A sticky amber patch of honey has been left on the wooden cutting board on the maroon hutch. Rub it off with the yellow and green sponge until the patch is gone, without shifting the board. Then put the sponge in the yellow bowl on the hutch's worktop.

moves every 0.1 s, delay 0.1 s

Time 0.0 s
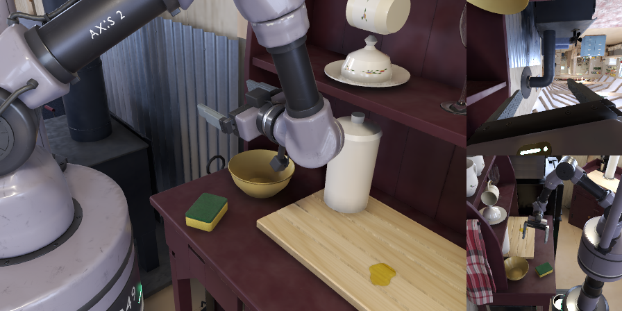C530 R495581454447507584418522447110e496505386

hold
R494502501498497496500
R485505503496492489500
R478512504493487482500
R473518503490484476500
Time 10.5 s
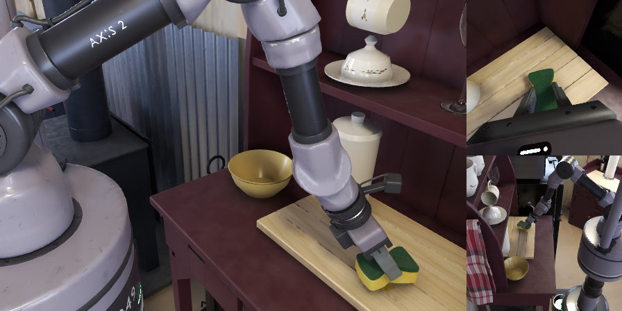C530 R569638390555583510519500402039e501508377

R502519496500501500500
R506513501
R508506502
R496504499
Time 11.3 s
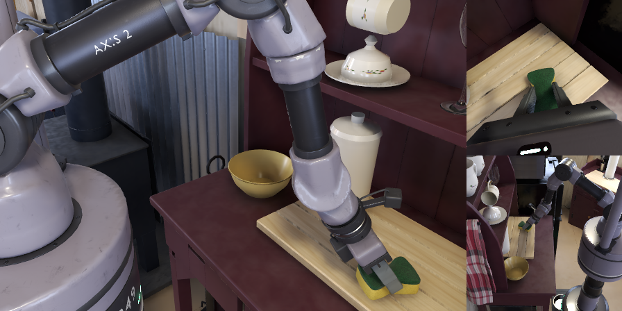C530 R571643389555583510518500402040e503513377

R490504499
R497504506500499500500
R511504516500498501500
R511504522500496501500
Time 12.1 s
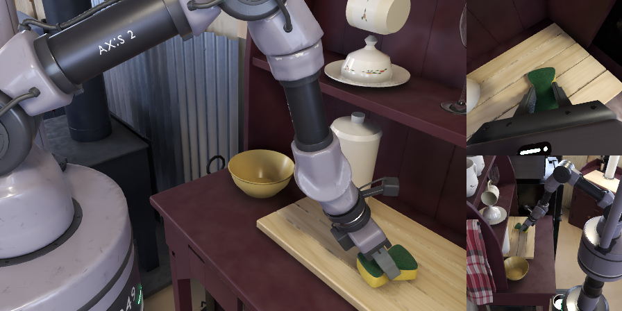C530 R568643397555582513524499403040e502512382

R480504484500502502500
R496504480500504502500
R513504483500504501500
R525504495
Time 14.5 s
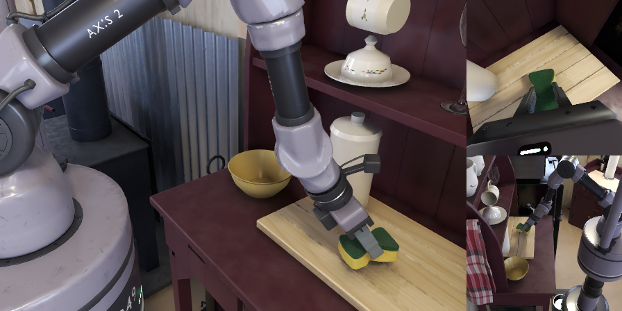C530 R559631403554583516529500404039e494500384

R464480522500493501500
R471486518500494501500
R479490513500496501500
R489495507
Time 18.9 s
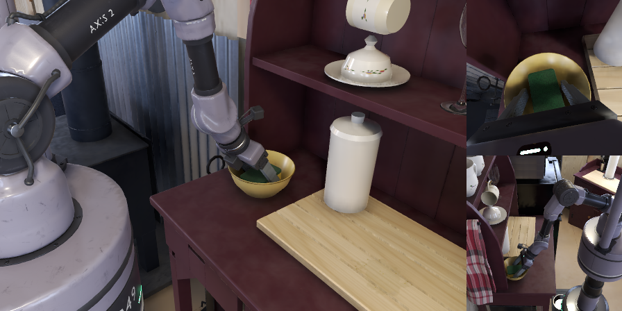C530 R517643477541581542572500431080e473512426

R494481494
R490471489
R487464486500500500530
R485462483
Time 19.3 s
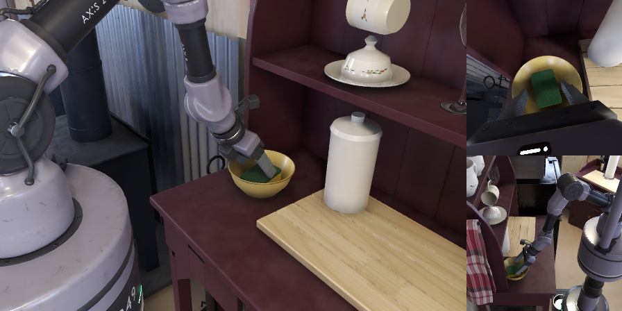C530 R512631472541581543572500431080e468501421

R483464481
R481467479
R480470478
R484477482
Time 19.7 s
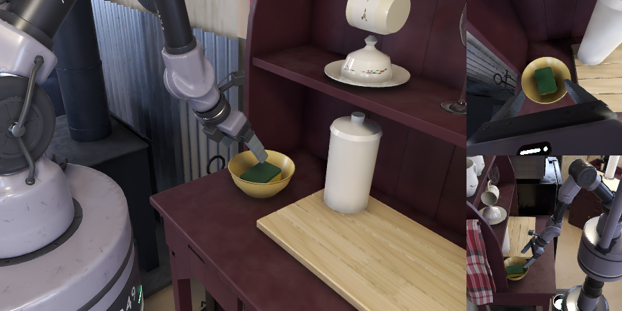C530 R504616464541581543572500431110e460486411

R489485488
R495493495
R499498499
hold
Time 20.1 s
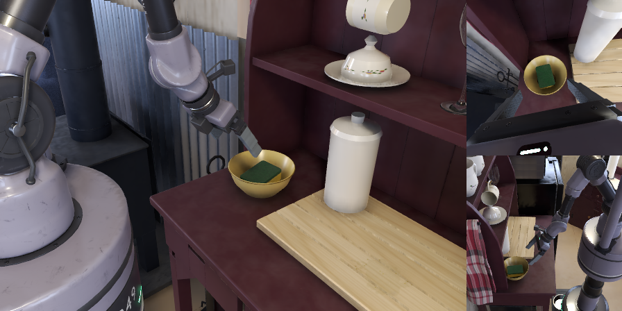C530 R501612461541581543572500431110e457482407

hold
hold
hold
hold
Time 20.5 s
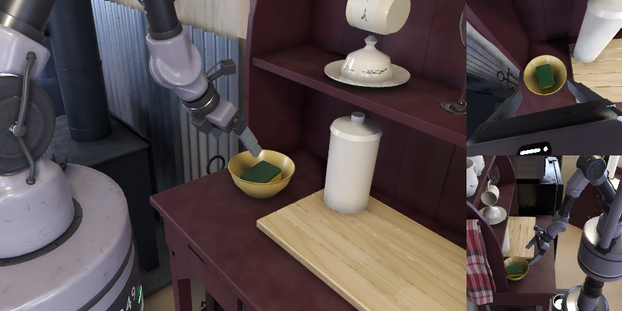C530 R501612461541581543572500431110e457482407

hold
hold
hold
hold
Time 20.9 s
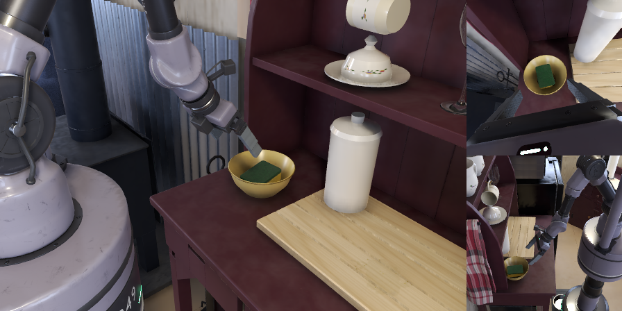C530 R501612461541581543572500431110e457482407

hold
hold
hold
hold
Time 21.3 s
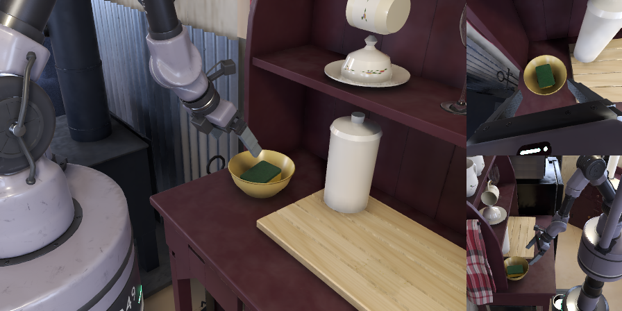C530 R501612461541581543572500431110e457482407

hold
hold
hold
hold
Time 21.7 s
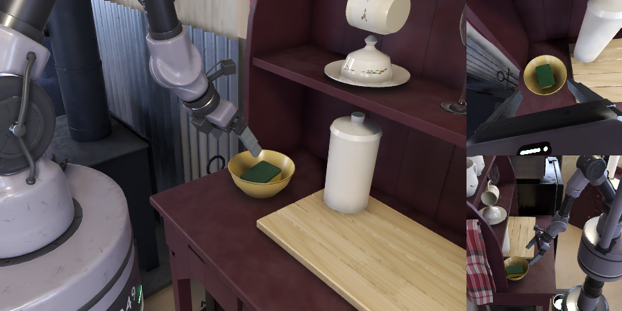C530 R501612461541581543572500431110e457482407

done
